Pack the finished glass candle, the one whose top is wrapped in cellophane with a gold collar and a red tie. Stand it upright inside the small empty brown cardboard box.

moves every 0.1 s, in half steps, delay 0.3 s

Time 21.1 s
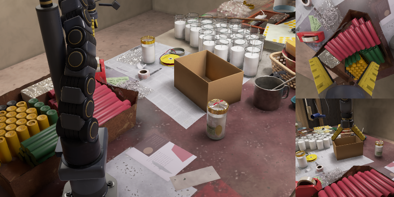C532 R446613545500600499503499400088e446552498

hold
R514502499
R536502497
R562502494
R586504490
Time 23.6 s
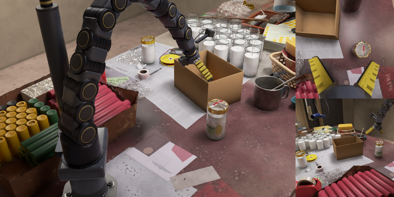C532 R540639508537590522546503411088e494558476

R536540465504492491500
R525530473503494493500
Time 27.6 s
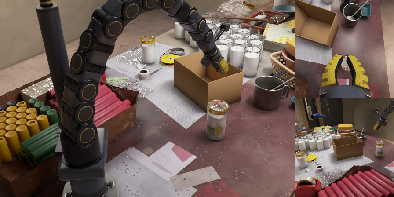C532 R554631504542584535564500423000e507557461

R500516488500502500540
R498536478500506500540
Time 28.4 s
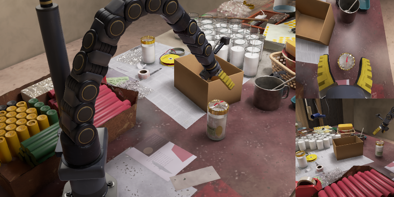C532 R554643498543584533560500420078e508562462

R500514498500502500500
hold
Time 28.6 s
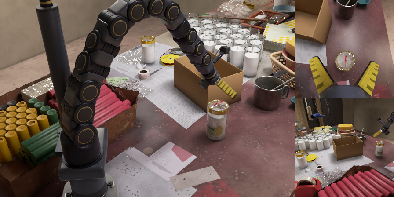C532 R554649496545584531558500418088e509566464

R500500500
hold
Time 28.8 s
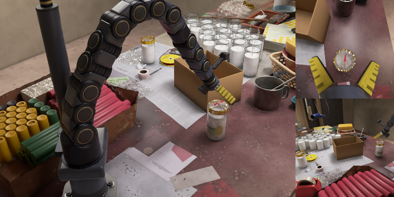C532 R553653495545584531556500417088e510569466

R500506500
R502528500
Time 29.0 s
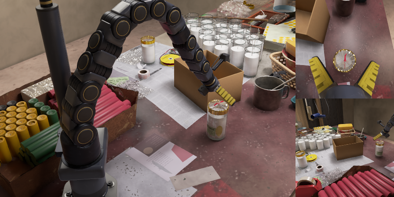C532 R553654495545584531556500417088e510569466

R502546498
R502546498
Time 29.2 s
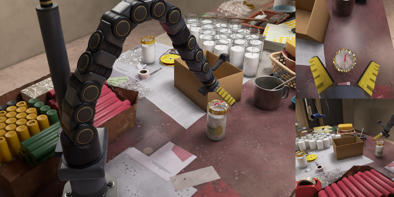C532 R553654495545584531556500417088e510569466

R500536498500500500496
R500520500500500500500
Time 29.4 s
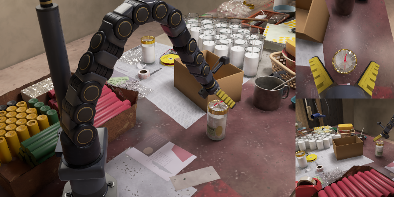C532 R554658495545584531556500417088e511571467

R500510500
hold
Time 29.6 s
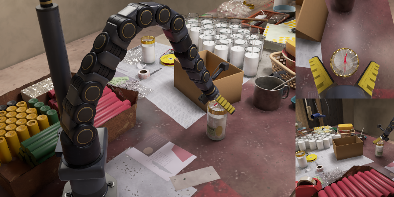C532 R554663495545584531556500417088e513576468

R500502500
R500500500500500500460
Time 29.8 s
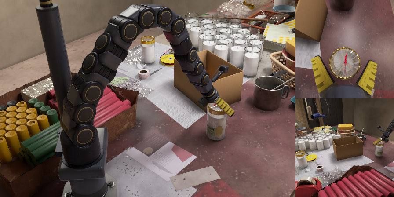C532 R554664495545584531556500417085e513578469

R500500500500500500460
R500500500500500500460
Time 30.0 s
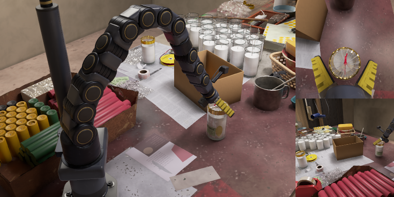C532 R554665495545584531556500417085e513578469

R500500500500500500490
R500500500500500500490
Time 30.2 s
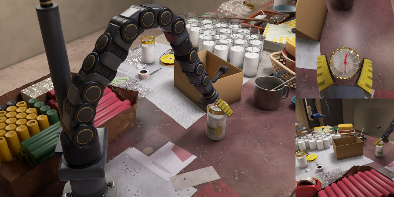C532 R554665495545584531556500417069e513578469

R500500500500500500490
hold
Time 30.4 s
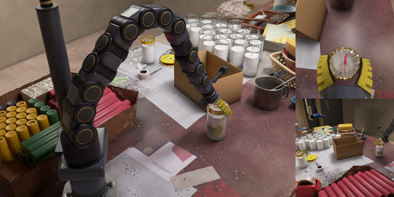C532 R554665495545584531556500417067e513578469

hold
hold
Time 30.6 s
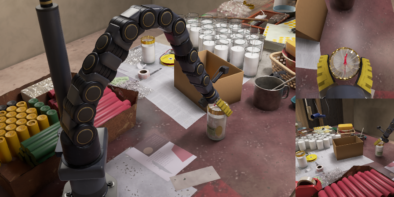C532 R554665495545584531556500417067e514578469

hold
R500496500
R500492500
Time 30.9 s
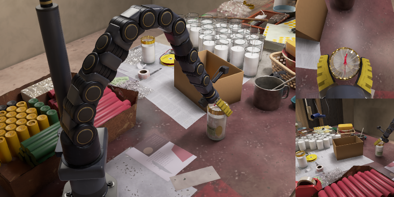C532 R554665495545584531556500417067e514578469

R500486502
R500482502
R500478500
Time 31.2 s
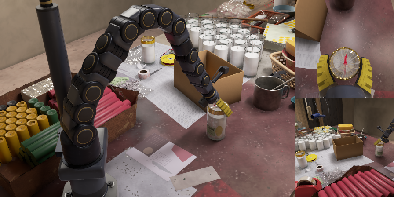C532 R554665495545584531556500417067e514578469

R500476498
R500482500
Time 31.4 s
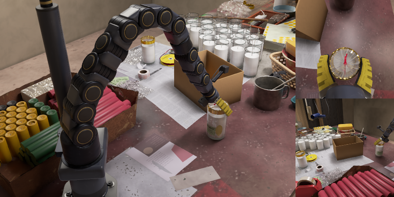C532 R554664495545584531556500417067e513577469

hold
hold
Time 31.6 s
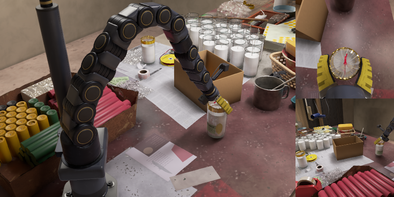C532 R554662495545584531556500417067e513576468

hold
R500490498
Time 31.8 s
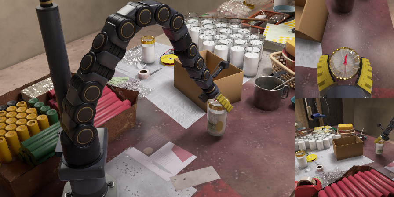C532 R554660495545584531556500417067e512574468

R500478498
R500466500
R500456500
